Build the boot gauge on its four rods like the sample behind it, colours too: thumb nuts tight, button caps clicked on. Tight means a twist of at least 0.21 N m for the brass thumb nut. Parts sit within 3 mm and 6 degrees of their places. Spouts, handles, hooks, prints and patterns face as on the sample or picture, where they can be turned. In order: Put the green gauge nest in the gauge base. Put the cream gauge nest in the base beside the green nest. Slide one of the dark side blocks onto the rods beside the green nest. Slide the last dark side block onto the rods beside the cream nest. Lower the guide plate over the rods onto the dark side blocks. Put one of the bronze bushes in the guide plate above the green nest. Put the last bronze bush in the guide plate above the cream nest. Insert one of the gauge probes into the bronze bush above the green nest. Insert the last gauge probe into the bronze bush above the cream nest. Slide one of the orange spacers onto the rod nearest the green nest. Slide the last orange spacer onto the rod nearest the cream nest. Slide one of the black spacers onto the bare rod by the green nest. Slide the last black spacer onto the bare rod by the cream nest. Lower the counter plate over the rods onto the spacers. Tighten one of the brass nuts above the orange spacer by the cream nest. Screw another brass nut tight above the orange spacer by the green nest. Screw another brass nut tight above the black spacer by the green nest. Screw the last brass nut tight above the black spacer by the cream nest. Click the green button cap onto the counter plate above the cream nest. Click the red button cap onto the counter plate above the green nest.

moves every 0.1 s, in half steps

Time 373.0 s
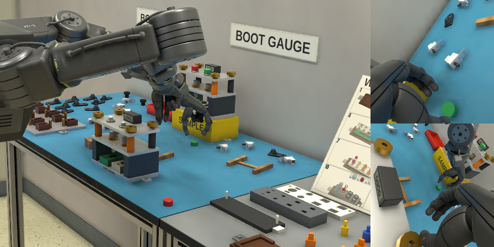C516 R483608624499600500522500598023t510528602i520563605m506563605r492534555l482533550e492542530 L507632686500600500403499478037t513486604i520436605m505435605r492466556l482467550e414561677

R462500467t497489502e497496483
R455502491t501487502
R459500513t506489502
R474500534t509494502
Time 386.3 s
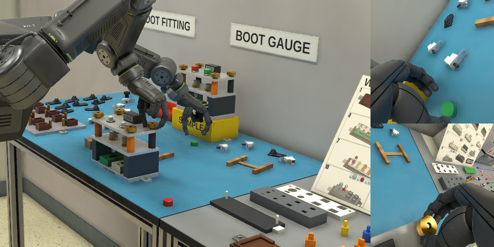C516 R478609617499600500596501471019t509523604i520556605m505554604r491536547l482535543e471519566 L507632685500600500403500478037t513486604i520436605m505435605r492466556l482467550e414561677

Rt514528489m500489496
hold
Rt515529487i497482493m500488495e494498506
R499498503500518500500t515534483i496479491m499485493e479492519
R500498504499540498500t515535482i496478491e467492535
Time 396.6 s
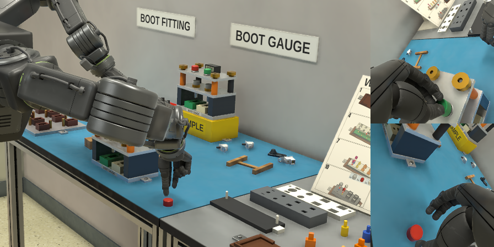C516 R490632572500600500522500598038t512514604i520565605m506565606r492534555l482533550e472566480 L461604619500600494400499491003t513469605i520453605m505452605r492466556l482467550e400530679

L496514500
L496516500
L497516499
L498518501t501499499m501497502
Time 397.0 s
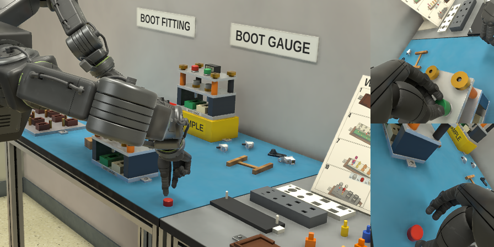C516 R490632572500600500522500598038t512514604i520565605m506565606r492534555l482533550e472566480 L460604619500600495400500491004t512470605i520452605m505454604r491466556l482467550e400530679

hold
Lt501498499
Lm501496503
L496518500t501496499i500502499m500498501
Lt501492498i499504499m500500501r500500498l501500499
Ll501500498
L498516501
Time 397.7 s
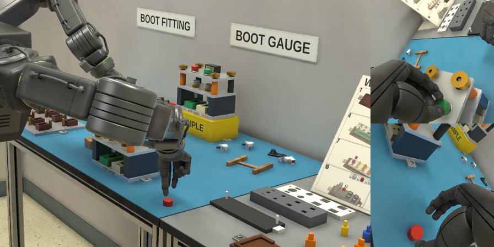C516 R490632572500600500522500598038t512514604i520565605m506565606r492534555l482533550e472566480 L460605619500600495400500491004t512470604i520452605m505455603r491466554l482467549e400531679

R499510503 L498504501t501497499i500500499m500497501
R500522504 L497492502t501504500i500494500m500492502r500500501l500500501e494488497
R500532504 L494474506t501508500i501491500m500488502
R498534501t501502501i500497500m500497500 L492454514t500509500i500491500m500488502
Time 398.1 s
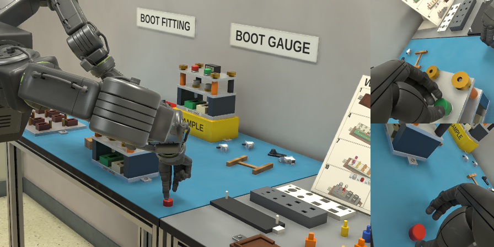C516 R491635573500600500522500598038t512514604i520565605m506565606r492534555l482533550e473566481 L461604619499600495400499491012t513473604i520448605m505448605r491467555l482467549e399529678

R496526500500500500500t501504501i500495500m500494500e505510509 L483428538502500499500t500506501r500500501l500500501
R495520499t501505500i500495500e503510505 L475408564m500498500
Rt500505500i500495500m500494500e502508503 L470398587504500500500
R498504501t500505500i500495500m500494500 L466396599506500499500
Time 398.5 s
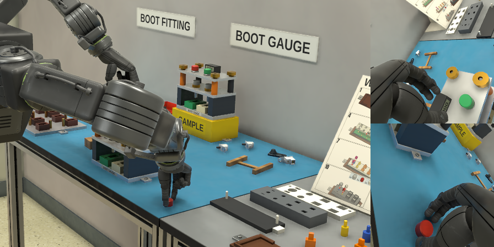C516 R490639572500600500522500598028t513519605i520559605m506559606r492534555l482533550e474567482 L458590628500600496400500491024t513479605i520442605m505442605r491467555l482467549e386524682

Rt500504500i500495500m500494500 L464404605507500500500
Rt500505500i500495500m500494500 L465418602507500500500
Rt500505500i500495500m500494500 L471444584
Rt500500499i500495500m500499500 L476470563
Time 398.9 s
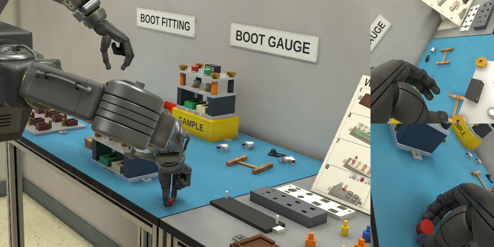C516 R490639573500600500522500598018t513522605i520553606m506553606r492534555l482533550e474567482 L452576644500600499400500491024t513479605i520442605m505442605r491467555l482467550e368525688

Rt500503499i499499500m500497499 L486490536
Rt501511497i499497498m499494497r500500499l500500499
R497496499t501519495i498494498m499491496r500500497l500500498
R497492499
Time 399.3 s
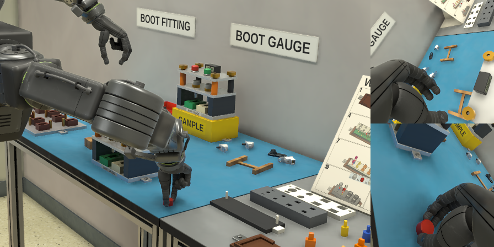C516 R490639573500600500522500598016t513523604i520552605m505552606r492534554l482533549e474567482 L451575649500600499400500491024t513479605i520442605m505442605r491467555l482467550e365527689

R497480499t501516496i499493498l501500498
R497464502i499492497r500500498l501500498
R492436507r500500498
R487410517r500500498l500500498
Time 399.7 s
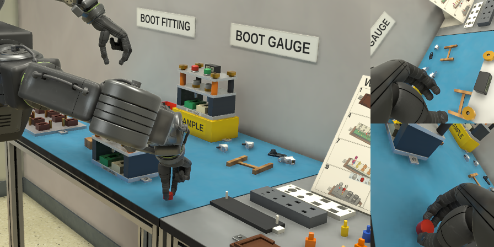C516 R490634573500600500522500598016t513524605i520552605m505551606r492534551l483533547e473567481 L451575649500600500400500491024t513479605i520442605m505442605r491467555l482467550e365527689

R475388536
R462378555t501518494m500491496r500500498l500500498
R447382575t501520493i499491497m500490495r500500498 L497500502
R435394591t501522492i499490497m500489495r500501498l500501498e562448582
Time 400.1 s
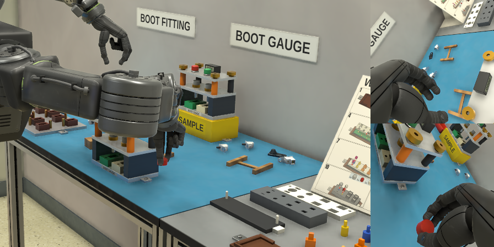C516 R485615581500600500522500598016t513524605i520552605m505551606r492533549l482533545e476563484 L451575649500600500400500491024t513479605i520442605m505442605r491467555l482467550e365527689

R426410604e569438606
R421424614m499489495e569430629
R417438619r500501499l500501499e561430647
R414450622e549432662 L497498499
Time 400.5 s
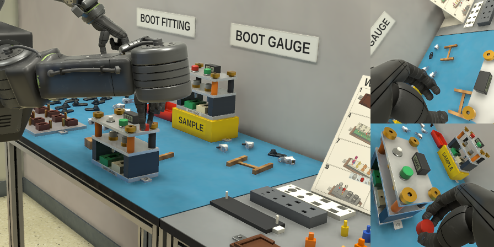C516 R473602599500600499522501598015t513524605i521552605m506552606r492534548l482534543e488552504 L451575649500600500400500491024t513479605i520442605m505442605r491467555l482467550e365527689

R412464626e535440670
R410478627e521452673
R413496623r499501499e506470673
R419514615e497488660
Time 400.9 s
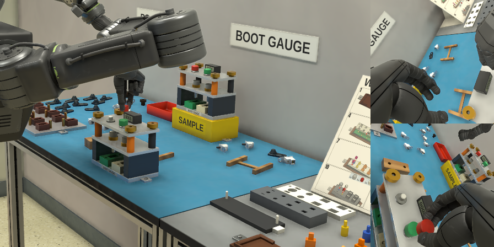C516 R459597620500600499522501598015t513524605i521552605m505552606r492535547l482535543e492543532 L451575649500600500400500491024t513479605i520442605m505442605r491467555l482467550e365527689

R440532584e494508620
R463540552e496520576
R483532522
R494518506
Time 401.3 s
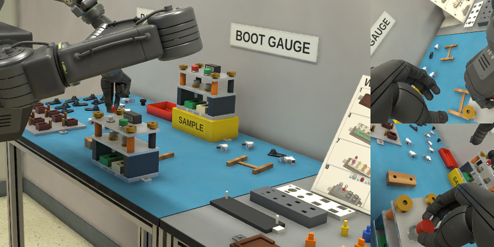C516 R451602631500600499522501598015t513524605i521552605m505552606r491536547l482535543e491544549 L451575649500600499400500491024t513479605i520442605m505442605r491467555l482467550e364527689

hold
hold
hold
R500502496505500501500
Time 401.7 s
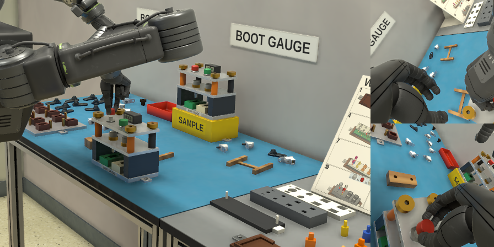C516 R451603632500600500522500598015t513524605i521552605m505552606r491536547l482535543e491544549 L451575649500600499400500491024t513479605i520442605m505442605r491467555l482467550e364527689

R500504493508500502500
hold
R501504495
R500504496
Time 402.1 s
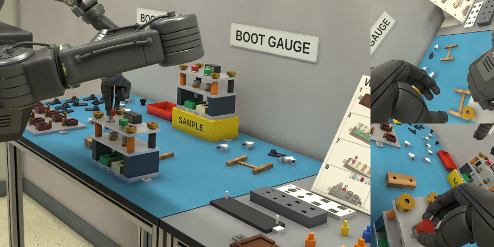C516 R451604631499600503522497598015t513524605i521552605m505552606r491536547l482535543e492546547 L451575649500600499400500491024t513479605i520442605m505442605r491467555l482467550e364527689

R499506498
R499506498
R499508498
R498508497
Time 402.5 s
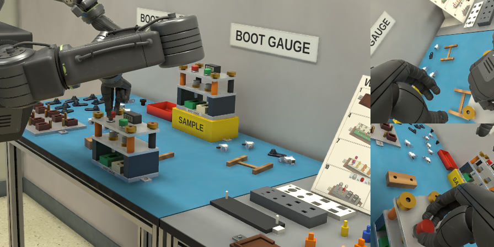C516 R451605631499600503522497598015t513524605i521552605m505552606r491536547l482535543e492547547 L451575649500600499400500491024t513479605i520442605m505442605r491467555l482467550e364527689

R498508497
hold
hold
hold
hold
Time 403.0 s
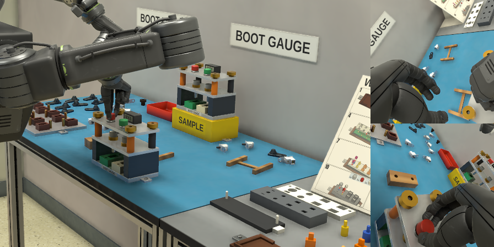C516 R451606631499600503522497598015t513524605i521552605m505552606r491536547l482535543e492548548 L451575649500600499400500491024t513479605i520442605m505442605r491467555l482467550e364527689

Rt501511497i499495498m500494498
R499500498t501500500i500499500m500499500
Rt500499500i500501500m500501500
Rt500499500i500502500m500502500
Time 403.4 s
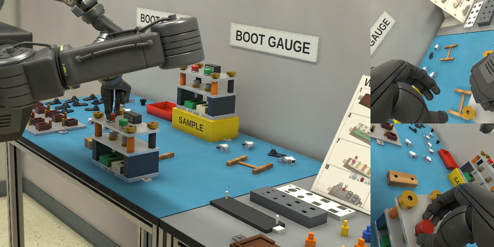C516 R451606631499600503522497598019t513522605i521553605m506553606r491536547l482535543e492548548 L451575649500600499400500491024t513479605i520442605m505442605r491467555l482467550e364527689

R499500498t500499500i500502500m500502500
Rt500498500i500503500m500503500
Rt500495500i500505500m500506499r500500502l500499503
Rt500497500i499505500r500499503
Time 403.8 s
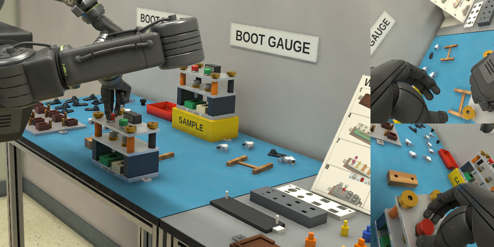C516 R451607631499600503522497598026t513519605i521557605m506558606r491536548l482534544e492548548 L451575649500600499400500491024t513479605i520442605m505442605r491467555l482467550e364527689

Ri499503500r500498506l501499505
Rr500499503l500500503
Rt500501500r500500502l500500503
Rr500500502
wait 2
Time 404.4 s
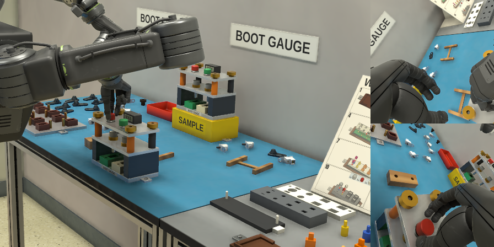C516 R451606631499600503522497598028t513519605i520559605m506560605r491534554l482534549e492548548 L451575649500600499400500491024t513479605i520442605m505442605r491467555l482467550e364527689

Rr500500502l501500501
hold
R499492498
R497480499l500499501
R496474498t500506500i500495500m500495500
R496478498
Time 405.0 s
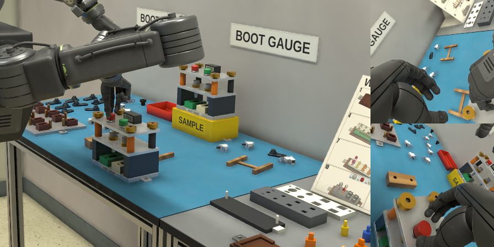C516 R451604631499600503522497598026t513520605i520558605m506559605r491534555l482533550e492547547 L451575649500600499400500491024t513479605i520442605m505442605r491467555l482467550e364527689

Rt500506500i500494500m500495500
Rt500505500i500494500m500495500
Rt500505500i500494500m500495500
Rt500505500i500495500m500495500
